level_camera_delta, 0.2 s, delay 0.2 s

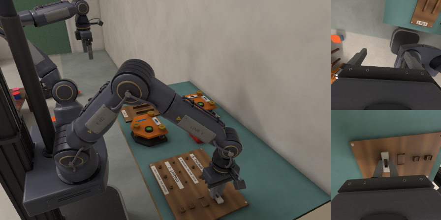R 184 638 480, -1 100 0, -92 -1 -40, 18. L -397 387 1139, 0 100 0, 49 0 -87, 110. Base. Camera 663, 1 54 84, 100 -2 0

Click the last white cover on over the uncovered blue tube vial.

R484455521500489500491 L500500500 B500500500
